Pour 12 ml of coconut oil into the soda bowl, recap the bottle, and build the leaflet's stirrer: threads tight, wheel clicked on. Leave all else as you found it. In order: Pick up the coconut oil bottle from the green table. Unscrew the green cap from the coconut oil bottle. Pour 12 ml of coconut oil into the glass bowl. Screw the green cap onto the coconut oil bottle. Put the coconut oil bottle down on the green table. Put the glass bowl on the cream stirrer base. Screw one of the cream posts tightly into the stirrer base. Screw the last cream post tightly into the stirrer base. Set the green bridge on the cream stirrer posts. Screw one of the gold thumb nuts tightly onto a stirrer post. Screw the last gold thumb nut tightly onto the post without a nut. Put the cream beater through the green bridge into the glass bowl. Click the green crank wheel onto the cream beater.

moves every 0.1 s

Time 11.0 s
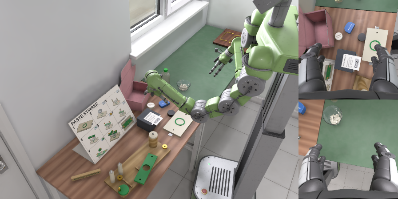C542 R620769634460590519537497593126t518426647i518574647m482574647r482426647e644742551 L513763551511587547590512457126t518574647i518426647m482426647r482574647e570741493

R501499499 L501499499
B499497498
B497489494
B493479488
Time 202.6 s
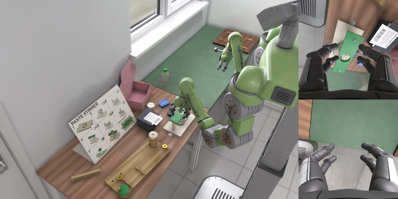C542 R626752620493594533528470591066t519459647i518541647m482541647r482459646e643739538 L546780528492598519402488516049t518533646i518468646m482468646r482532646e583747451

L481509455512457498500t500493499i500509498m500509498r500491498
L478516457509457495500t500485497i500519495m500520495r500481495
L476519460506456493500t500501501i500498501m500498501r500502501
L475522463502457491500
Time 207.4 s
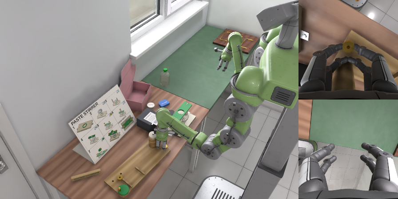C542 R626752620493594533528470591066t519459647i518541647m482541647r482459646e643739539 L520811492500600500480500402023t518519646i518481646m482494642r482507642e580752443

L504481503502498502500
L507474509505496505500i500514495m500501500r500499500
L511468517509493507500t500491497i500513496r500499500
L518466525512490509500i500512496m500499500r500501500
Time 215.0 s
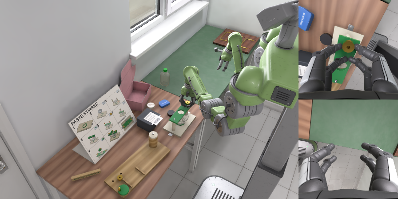C542 R626752620493594533528470591066t519459647i518541647m482541647r482459646e643739538 L563788557500600500595500468027t519521647i518478647m482492643r482508643e580726482

Lt500508500i500493500m500486502r500513502
L500499499t500505500i500495500m500485503r500515503
Lm500486503r500514503
Lm500491502
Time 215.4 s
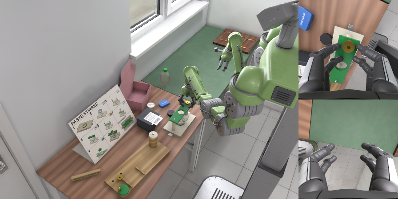C542 R626752620493594533528470591066t519459647i518541647m482541647r482459646e643739538 L563788558500600500595500469038t519527647i518473647m482480645r482520645e580726482

Lr500505501
hold
hold
hold
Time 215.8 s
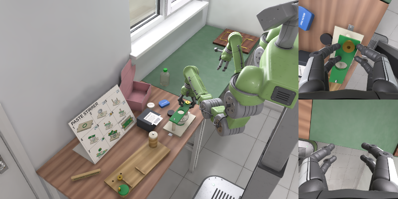C542 R626752620493594533528470591066t519459647i518541647m482541647r482459646e643739538 L563788558500600500595500469039t519527647i518473647m482474647r482527647e580726482

L503499499500488500500
L506498499500465500500
L509498499500447500500
L510499500500439500500
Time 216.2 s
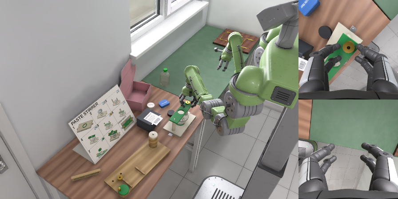C542 R626752620493594533528470591066t519459647i518541647m482541647r482459646e643739538 L564787558500600500600500499039t519527647i518473647m482474647r482527647e581727482

L509499502500438500500
L508499504500437500500
L506499506500437500500
L505499507500437501500
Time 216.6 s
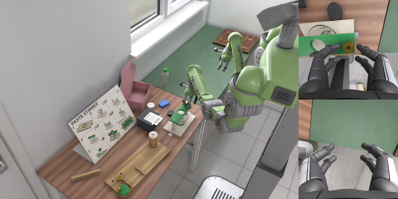C542 R626752620493594533528470591066t519459647i518541647m482541647r482459646e643739538 L568787559501600499564500577039t519527647i518473647m482474647r482527647e582729484

L503499508500437501500
L501499508500437500500
L499499508501437500500
L497499507501437500500
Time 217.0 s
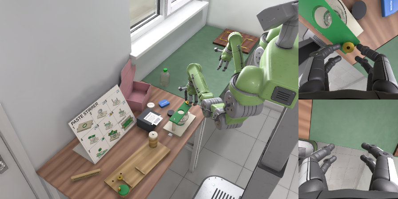C542 R626752620493594533528470591066t519459647i518541647m482541647r482459646e643739538 L569787563500600500470500595039t519527647i518473647m482474647r482527647e582729488

L495499506500437500500
L493499505500436500500
L492499503500437500500
L491499501500437500500
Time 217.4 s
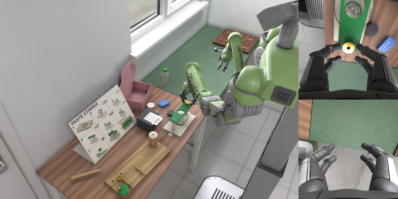C542 R626752620493594533528470591066t519459647i518541647m482541647r482459646e643739538 L566787566500600500407500536039t519527647i518473647m482474647r482527647e581728490

L491499500500437500500
L491499497500437500500
L491499495500437500500
L492499493500437500500
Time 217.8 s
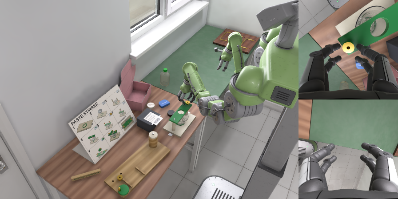C542 R626752620493594533528470591066t519459647i518541647m482541647r482459646e643739538 L562787566501600500414500450039t519527647i518473647m482474647r482527647e579729491

L494499492500437500500
L496500490500437500500
L498500489500438500500
L499499489500437500500
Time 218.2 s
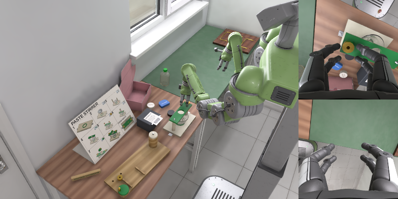C542 R626752620493594533528470591066t519459647i518541647m482541647r482459646e643739538 L560787563501600500485500401039t519527647i518473647m482474647r482527647e578732488

L501499490500438500500t500494500i500506500m500505500r500494500
L503499490500439500500t500489500r500490500
L504499492500452500500t500494500i500506500m500505500r500495500
L502499496500475500500t500494500i500506500m500505500r500495500
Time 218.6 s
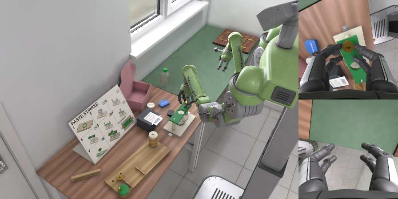C542 R626752620493594533528470591066t519459647i518541647m482541647r482459646e643739538 L561787559500600500562500421027t519520647i518478647m482478647r482520647e579735485

L501500498t500499499i500506499m500505500r500497500
Lt500493498i500508498m500506498r500493498
L500500500500512500500t500483493i500522491m500520492r500479491
L498499503500533500500t500474488i500534483m500530484r500469483
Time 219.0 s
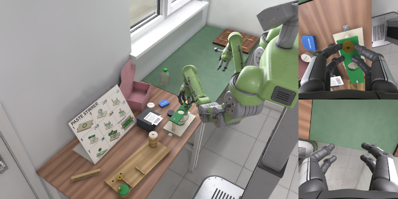C542 R626752620493594533528470591066t519459647i518541647m482541647r482459646e643739538 L561787559500600500566500425025t519520647i518479647m482483646r482516646e579735485

L497499506500550500500t500476489i500532484m500525487r500475487
L498499508500559500500t500478491i500530486m500514493r500486493
L500499509500562500500t500481493i500527489m500511496r500490496
L502499508500563500500t500483493i500524490m500509497r500492497
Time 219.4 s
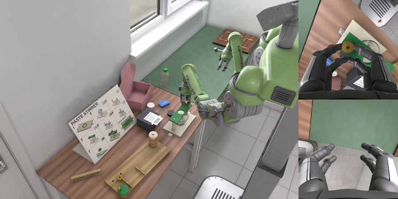C542 R626752620493594533528470591066t519459647i518541647m482541647r482459646e643739538 L560787562500600500490500401022t519518647i518480646m482494642r482504641e578732488

L504499508501563500500t500484494i500522491m500507497r500493497
L506499507501563500500t500486495i500519493m500504498r500496498
L508499505500563500500t500488495i500517494m500502499r500498499
L510499503500563500500t500489496i500515495m500500499r500500501
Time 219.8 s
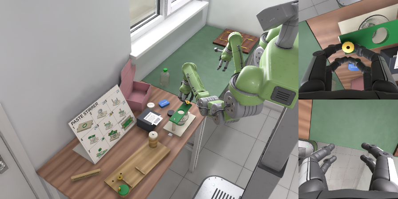C542 R626752620493594533528470591066t519459647i518541647m482541647r482459646e643739538 L562787566500600500416500446023t519519647i518480647m482493643r482505642e579729491

L510499501500563500500t500490497i500513496m500499501r500501501
L510499498501563500500
L510499496501563500500
L510499494500563500500t500491497i500512496m500499500r500501500
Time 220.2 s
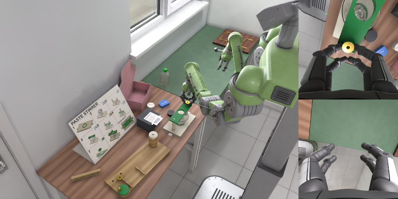C542 R626752621493594533528470591066t519459647i518541647m482541647r482459646e643739538 L566787567500600500405500532023t519519647i518480647m482491644r482506643e581728490

L508500492500563500500t500492497i500511497m500498500r500503501
L507500491500562500500i500509497m500496500r500504501
L505499490500562500500t499493497i500508497m500496501
L503499489500563500500t499492497i500510497m500499500r500501500
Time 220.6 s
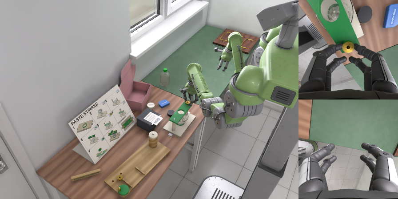C542 R626752620493594533528470591066t519459647i518541647m482541647r482459646e643739538 L569787564500600500465500594024t519519647i518480647m482488644r482510644e582729487

L500500488500563500500t500489496i500514495m500504499r500496498
L498499488500563500500t500485495i500520493m500510496r500490496
L496499489500563500500t500483494i500521492m500511496r500489496
L494499491500563500500t500484494r500493497
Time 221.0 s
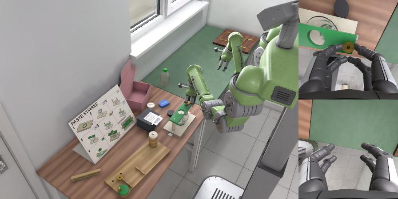C542 R626752620493594533528470591066t519459647i518541647m482541647r482459646e643739538 L568787560501600500551500586022t518519647i518481647m482493642r482505642e582729484

L493499492500563500500t500485494i500518493m500504498r500496498
L492499494500563501500t500487496i500515495m500502500r500499500
L491499496500562500500t500489496i500513496m500499500r500501500
L491499498500559500500i500512496
